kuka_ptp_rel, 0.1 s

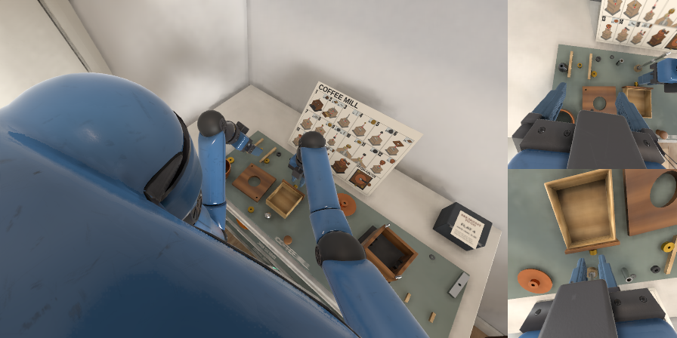R joints -44 43 51 0 -94 -136, 505 200 82, 0 0 -100, -1 100 0, 25. L joints 40 1 133 25 -106 -32, 437 397 206, 57 -5 -82, -9 -100 0, 94. Torso joints 655. Base. Camera 82 47 807, 40 37 -84, 67 -74 0

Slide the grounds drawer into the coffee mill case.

R: PTP_REL {A1 -0.15, A2 -0.01, A3 -0.31, A4 -0.26, A5 0.31, A6 -0.11}
L: PTP_REL {A1 0.01, A2 -0.01, A3 0.05, A4 0.01, A5 -0.02, A6 0.00}
